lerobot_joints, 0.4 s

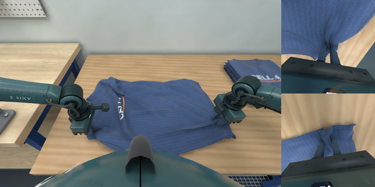R joints 49 67 -68 108 -109 80 -58, 398 -336 814, 0 0 -100, -99 -13 0, 23. L joints 93 49 -124 119 -101 63 -18, 350 203 815, -5 -1 -100, -100 0 5, 14. Torso joints 391. Base. Head 0 48. Camera 107 0 1317, 67 0 -74, 0 -100 0
{"right_j1.pos": 49.2, "right_j2.pos": 67.2, "right_j3.pos": -67.6, "right_j4.pos": 107.9, "right_j5.pos": -109.3, "right_j6.pos": 79.7, "right_j7.pos": -58.0, "right_grip.pos": 21, "left_j1.pos": 93.3, "left_j2.pos": 48.8, "left_j3.pos": -123.5, "left_j4.pos": 119.4, "left_j5.pos": -101.1, "left_j6.pos": 62.5, "left_j7.pos": -18.1, "left_grip.pos": 12, "t1.pos": 390.7, "forward.pos": 0.0, "left.pos": 0.0, "turn_left.pos": 0.0, "pan.pos": -0.1, "tilt.pos": 48.1}

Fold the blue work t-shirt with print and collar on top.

{"right_j1.pos": 49.1, "right_j2.pos": 67.1, "right_j3.pos": -67.8, "right_j4.pos": 107.5, "right_j5.pos": -109.1, "right_j6.pos": 79.7, "right_j7.pos": -58.4, "right_grip.pos": 11, "left_j1.pos": 93.0, "left_j2.pos": 48.8, "left_j3.pos": -124.0, "left_j4.pos": 120.3, "left_j5.pos": -102.2, "left_j6.pos": 62.7, "left_j7.pos": -16.8, "left_grip.pos": 7, "t1.pos": 390.2, "forward.pos": 0.0, "left.pos": -0.3, "turn_left.pos": 0.0, "pan.pos": -0.1, "tilt.pos": 48.0}
